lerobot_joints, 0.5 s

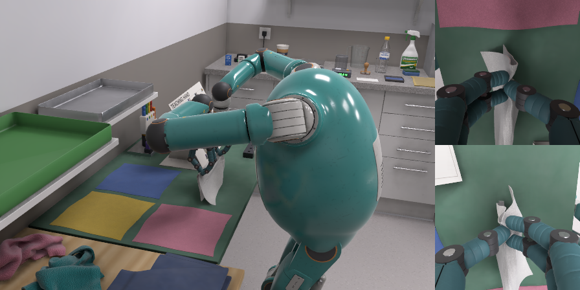R joints 83 73 -80 132 -98 76 80, 340 -209 120, 0 0 -100, -100 3 0, 0, tips 0 -6 142, 12 6 144, -12 5 144. L joints 85 29 -71 109 -101 93 95, 344 -22 119, -2 0 -100, 100 -3 -2, 0, tips 0 5 142, 12 -6 144, -12 -6 144. Torso joints 469. Base. Camera -131 1350 776, 27 -89 -36, -95 -31 3
{"right_j1.pos": 82.9, "right_j2.pos": 73.2, "right_j3.pos": -80.3, "right_j4.pos": 132.0, "right_j5.pos": -97.8, "right_j6.pos": 76.4, "right_j7.pos": 79.7, "right_grip.pos": 0, "right_thumb_x.pos": 0.0, "right_thumb_y.pos": -5.9, "right_thumb_z.pos": 142.4, "right_index_x.pos": 11.5, "right_index_y.pos": 5.9, "right_index_z.pos": 144.1, "right_middle_x.pos": -11.5, "right_middle_y.pos": 5.0, "right_middle_z.pos": 144.1, "left_j1.pos": 84.8, "left_j2.pos": 28.7, "left_j3.pos": -71.0, "left_j4.pos": 109.4, "left_j5.pos": -101.5, "left_j6.pos": 92.5, "left_j7.pos": 94.9, "left_grip.pos": 0, "left_thumb_x.pos": 0.0, "left_thumb_y.pos": 4.9, "left_thumb_z.pos": 142.2, "left_index_x.pos": 11.5, "left_index_y.pos": -6.2, "left_index_z.pos": 144.4, "left_middle_x.pos": -11.5, "left_middle_y.pos": -5.9, "left_middle_z.pos": 144.3, "t1.pos": 469.1, "forward.pos": 0.0, "left.pos": 0.0, "turn_left.pos": 0.0}

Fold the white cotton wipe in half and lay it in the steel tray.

{"right_j1.pos": 86.0, "right_j2.pos": 75.0, "right_j3.pos": -77.4, "right_j4.pos": 133.0, "right_j5.pos": -92.4, "right_j6.pos": 79.0, "right_j7.pos": 78.9, "right_grip.pos": 0, "right_thumb_x.pos": 0.0, "right_thumb_y.pos": 14.5, "right_thumb_z.pos": 129.8, "right_index_x.pos": 11.5, "right_index_y.pos": -9.9, "right_index_z.pos": 135.8, "right_middle_x.pos": -11.5, "right_middle_y.pos": -11.3, "right_middle_z.pos": 135.5, "left_j1.pos": 87.5, "left_j2.pos": 29.4, "left_j3.pos": -68.1, "left_j4.pos": 110.3, "left_j5.pos": -97.6, "left_j6.pos": 95.0, "left_j7.pos": 95.7, "left_grip.pos": 0, "left_thumb_x.pos": 0.0, "left_thumb_y.pos": -15.0, "left_thumb_z.pos": 129.6, "left_index_x.pos": 11.5, "left_index_y.pos": 11.1, "left_index_z.pos": 135.5, "left_middle_x.pos": -11.5, "left_middle_y.pos": 10.3, "left_middle_z.pos": 135.6, "t1.pos": 469.1, "forward.pos": 0.0, "left.pos": -0.1, "turn_left.pos": 0.0}
